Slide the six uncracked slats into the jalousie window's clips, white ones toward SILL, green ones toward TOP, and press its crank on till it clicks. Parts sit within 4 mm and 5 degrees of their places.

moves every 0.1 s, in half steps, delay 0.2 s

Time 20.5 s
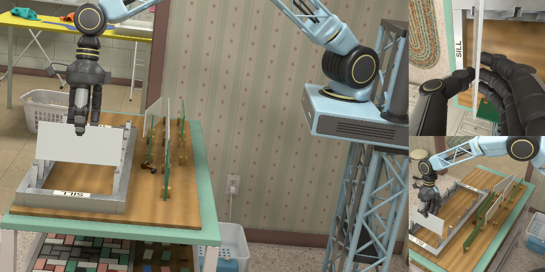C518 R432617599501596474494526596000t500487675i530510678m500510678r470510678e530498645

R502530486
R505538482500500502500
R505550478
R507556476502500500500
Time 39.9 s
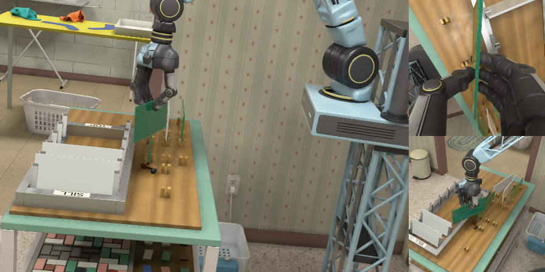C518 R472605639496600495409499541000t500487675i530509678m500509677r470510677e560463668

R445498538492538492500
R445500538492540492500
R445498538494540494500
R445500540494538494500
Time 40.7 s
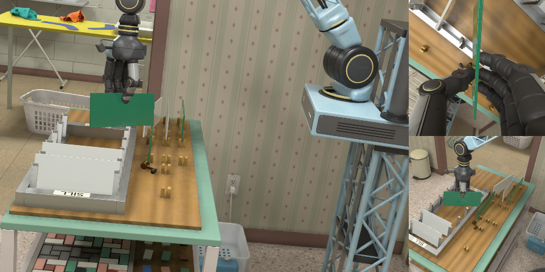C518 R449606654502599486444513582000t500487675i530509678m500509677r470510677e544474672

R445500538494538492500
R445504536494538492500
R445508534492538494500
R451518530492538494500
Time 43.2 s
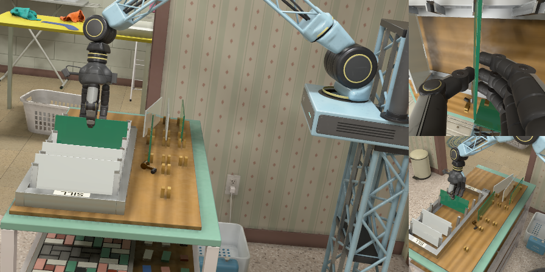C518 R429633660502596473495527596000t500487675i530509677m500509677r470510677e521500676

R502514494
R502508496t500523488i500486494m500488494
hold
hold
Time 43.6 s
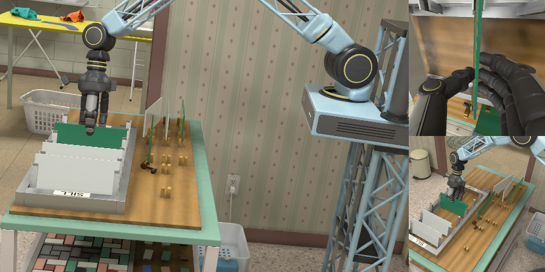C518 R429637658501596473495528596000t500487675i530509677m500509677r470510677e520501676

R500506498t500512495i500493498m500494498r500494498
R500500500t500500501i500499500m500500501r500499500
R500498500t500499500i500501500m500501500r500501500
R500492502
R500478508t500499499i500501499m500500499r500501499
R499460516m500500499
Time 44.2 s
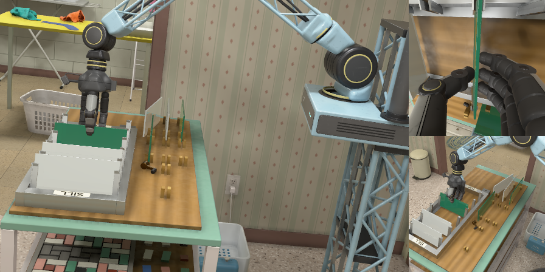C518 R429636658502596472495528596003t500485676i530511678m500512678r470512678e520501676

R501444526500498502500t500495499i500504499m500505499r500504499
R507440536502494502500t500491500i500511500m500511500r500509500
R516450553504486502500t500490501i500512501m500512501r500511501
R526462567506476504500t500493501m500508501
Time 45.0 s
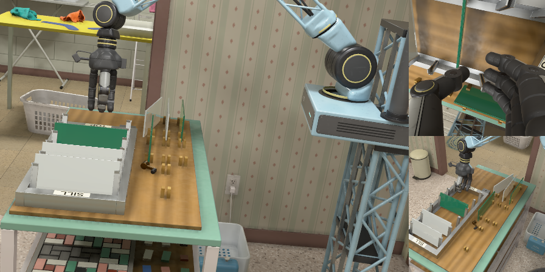C518 R436621678502597478473522594025t500475676i530523678m500523678r470523678e529488685

R543500587510460508500
R543500587510462508500
R541498587510462508500
R541498585510462506500
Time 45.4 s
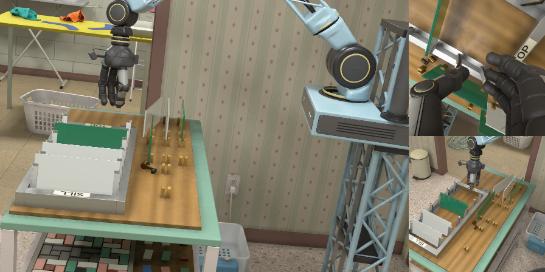C518 R445621698501599485445513582026t500474676i530524678m500523678r470523678e534483692

R541498585510462506500
R543500585510462508500
R543500587510462508500
R543498587510462508500
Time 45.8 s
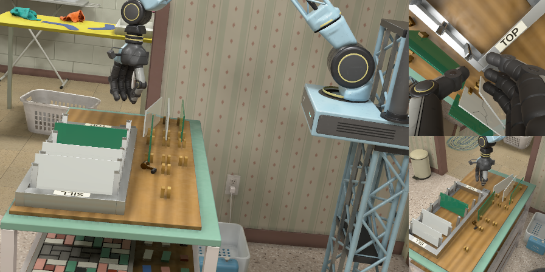C518 R453621714499600491426505567026t500474676i530524678m500523678r470523678e539478700

R541500587510462508500
R541500585510462508500
R543502585510462506500
R541504583510464506500
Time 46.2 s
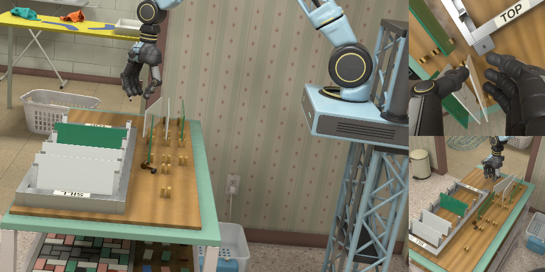C518 R461621732495600497411497545026t500474676i530524678m500523678r470523678e546474709

R536514573510468506500
R530524559508474506500
R519530537504484504500
R509530520502492502500
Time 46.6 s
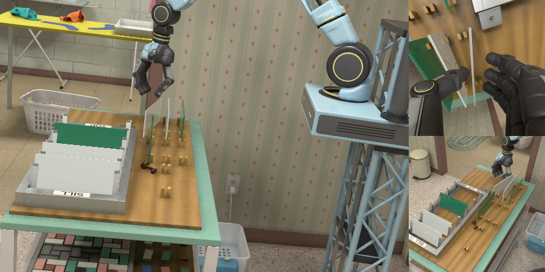C518 R469624746490600502403490523026t500474676i530524678m500523678r470523678e550472717

R504518506
R500506500
hold
hold
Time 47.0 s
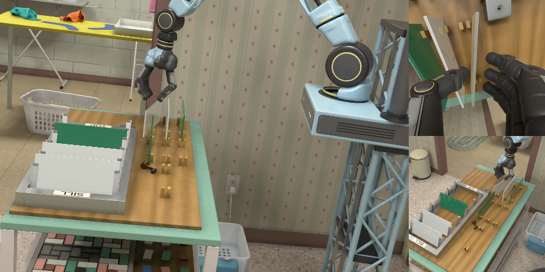C518 R470628749489599502402489519026t500474676i530524678m500523678r470523678e550474720

hold
R502508500t500503500i500496500m500497500r500497500
R502518498502500500500t500505500i500495500m500496500r500496500
R502532500i500495500m500496500r500496500
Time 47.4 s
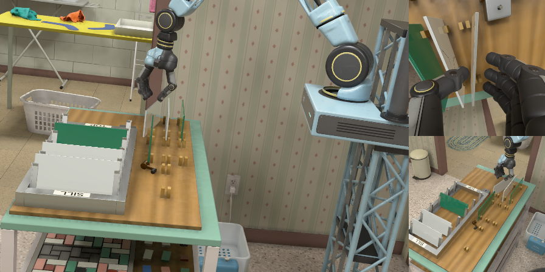C518 R470628749489599502402489519025t500475676i530523678m500523678r470523678e549474720

R500538498t500505500i500495500m500496500r500496500
R500540500t500505500i500495500m500496500r500496500
R500534500i500495500m500496500r500496500
R500526500t500505500i500495500m500496500r500496500
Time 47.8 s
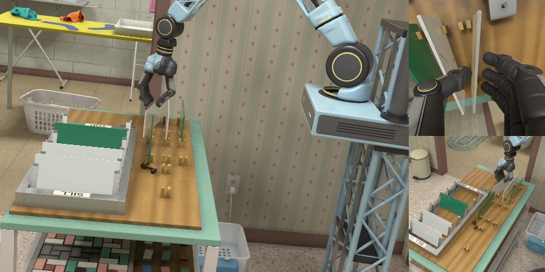C518 R470636749489599503402489519013t500481676i530516678m500518678r470518678e546477721

R502516500t500505500i500495500m500496500r500496500
R502506500i500495500m500496500r500496500
Rt500505500i500494500m500496500r500495500
Rt500499500i500500499m500495500r500495500
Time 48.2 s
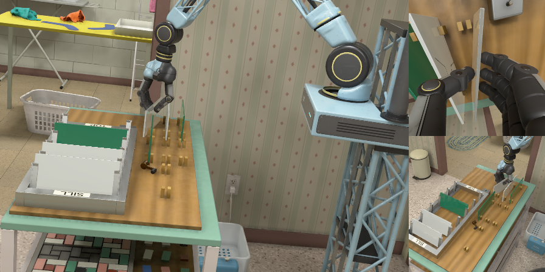C518 R470639749489599503402489519005t500485676i530512679m500514678r470514678e544479721

Rt500499500i500500499m500495500r500495500
Rt500502499i500497499m500500499r500499500
Rt500513495i500492498m500497498r500496498
Rt500522490i500488496m500493496r500492496
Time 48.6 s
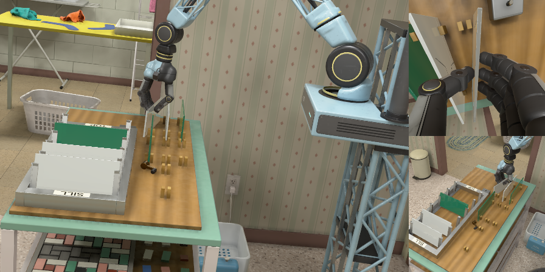C518 R470639749489599503402489519003t500484676i530510678m500511678r470511679e544479721

Rt500528486i500485494m500488495r500487494
Rt500526486i500485493
Rt500525487i500484493m500488495
hold
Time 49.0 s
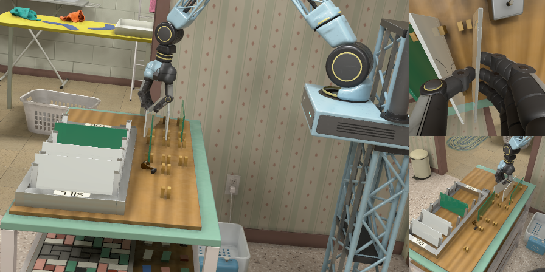C518 R470639749489599503402489519000t500487675i530510678m500510677r470511678e544479721

R500490500
R500476500
R498452500
R500428500
R500406500
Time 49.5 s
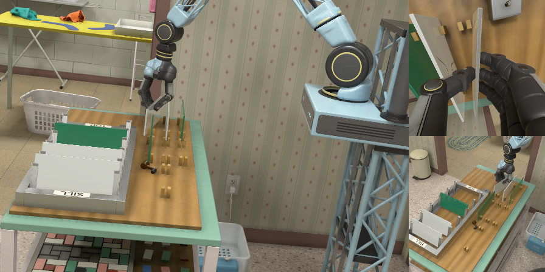C518 R470635749489599503402489519000t500487676i530509678m500510677r470511678e546477721

R500392498
R496396490500504498500
R491412478498508498500
R481434459496514496500
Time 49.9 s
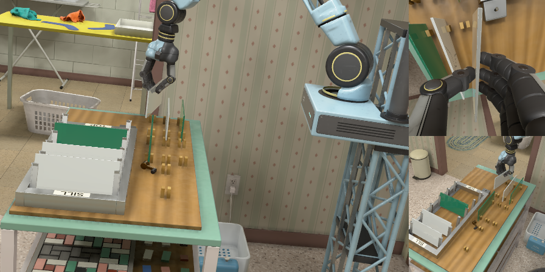C518 R470616748489599503403489520000t500487676i530509678m500510677r470511678e556468716

R472452439494522494500
R463470417494530494500
R457486401492536492500
R455496395492538492500
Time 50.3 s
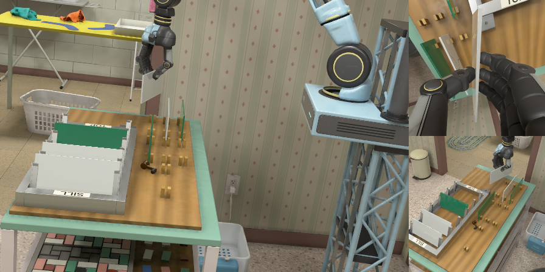C518 R465605737492600500406493534000t500487676i530509678m500510677r470511678e557465708

R455500395490538492500
R455500395490538492500
R455500395490540492500
R453498394492540494500
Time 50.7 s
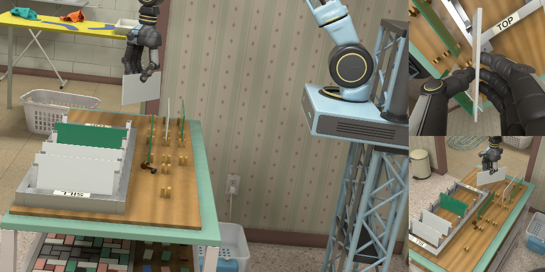C518 R456605715498600495419501558000t500487676i530509678m500510677r470511678e549469699

R455500393492538494500
R455498395490538492500
R455500395490538492500
R453498394490538494500
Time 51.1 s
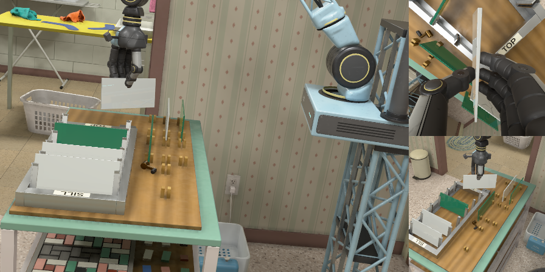C518 R447606694501599490438509578000t500487676i530509678m500510677r470511678e542474689

R457500393490538494500t500524487r500486493
R457498395490538492500
R455500397490540492500
R457502399490538494500
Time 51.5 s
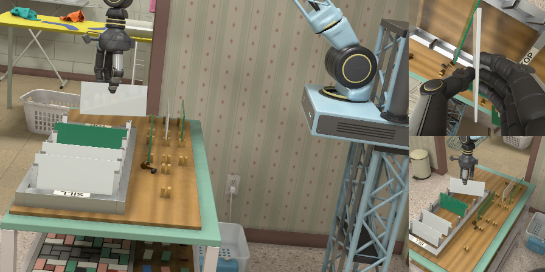C518 R437606672503598483462517591000t500487676i530509678m500510677r470511678e536481680

R461508401490536494500
R467518411492530494500
R474530425494524496500
R484536443494516498500
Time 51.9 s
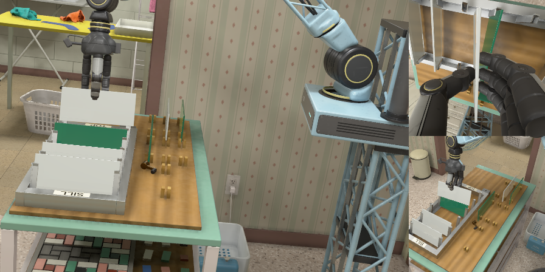C518 R429608652503597476487524596000t500487676i530509678m500510677r470511678e530488672

R493532466496508500500
R499522484
hold
hold
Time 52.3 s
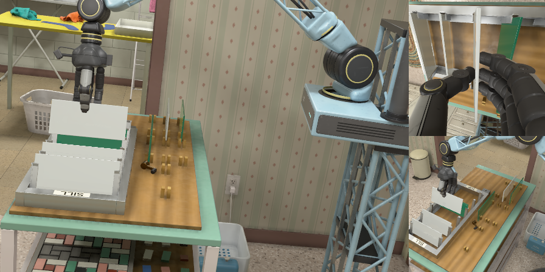C518 R426615643502597474494526596000t500487676i530509678m500510677r470511678e527493668

hold
R500496502
hold
R500498502500504498500i500484492
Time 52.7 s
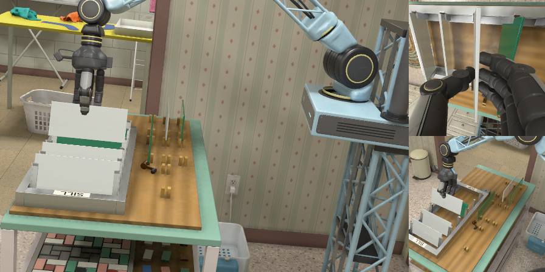C518 R427616643501597474494526596000t500487676i530509678m500510677r470511678e527493668

R502500502500506498500
R502504500500506498500
R502506498
R502512496
R500518494
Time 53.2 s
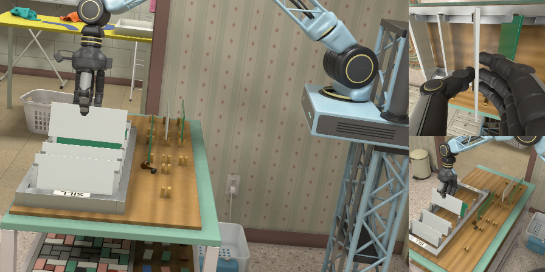C518 R427617643502597474498526597000t500487676i530509678m500510677r470511678e526494668

R500526490498500500500
R500532488
R502542488496500500500
R503552484
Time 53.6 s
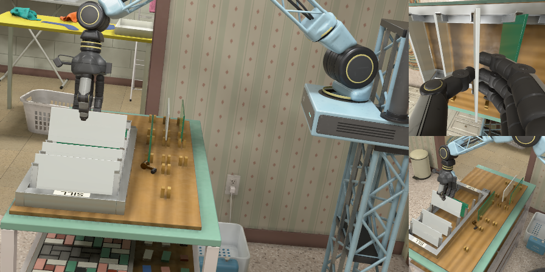C518 R427621641501596474498526596000t500487675i530509678m500510677r470511678e525496667

R501554482m500489496
R503550482
R500540486498500500500
R500532490
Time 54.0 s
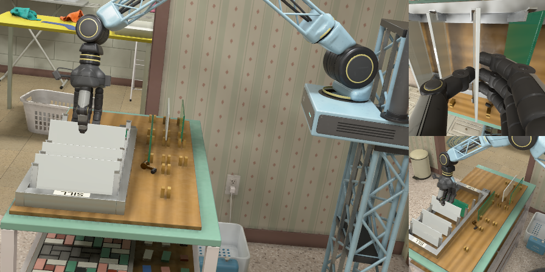C518 R427631638502596472498528596000t500487675i530509678m500510677r470511678e521501666

R500522492
R500516494
hold
R500510496
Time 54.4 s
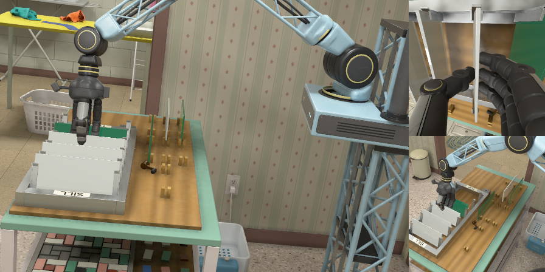C518 R427637636502596472498528596000t500487675i530509678m500510677r470511678e520504666

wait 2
R500506498t500512495i500492497m500495498r500492497
R500500500t500499500i500499500m500499500r500499500
R500496502i500501500m500501500r500501500
R500490504
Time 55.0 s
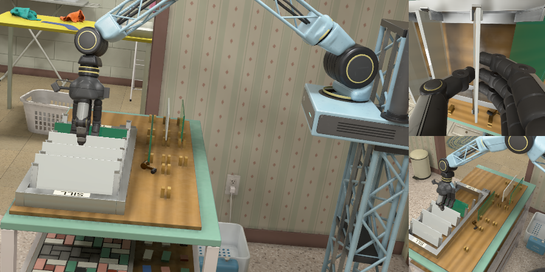C518 R427637636502596472498528596001t500486676i530509678m500511678r470511678e520504666

R500474508t500500499i500501500m500501500r500501500
R499458516i500501499m500501499r500501499
R503444524502496500500t500496499i500505499m500505499r500504499
R509446528502490502500t500491500i500511500m500509500r500509500
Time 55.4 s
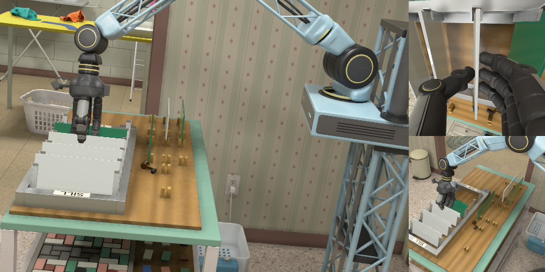C518 R427632637502596472498528596004t500485675i530512678m500513678r470514678e521501667

R519454537504480504500t500489501i500512501m500511501r500511501
R531466545506470506500r500507501
R539476545508462506500i500504500
R541486543508460506500r500501500
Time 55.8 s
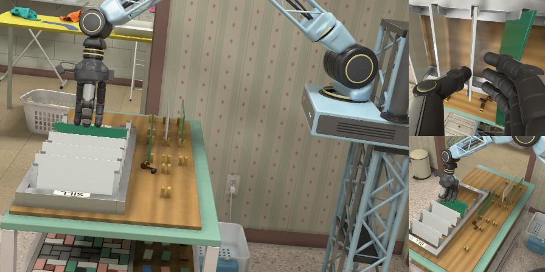C518 R430623645502597474485526595023t500476676i530522678m500522678r470523678e526494670

R541494541508460508500
R541498543508460508500
R543498541508458508500
R541498539508458508500
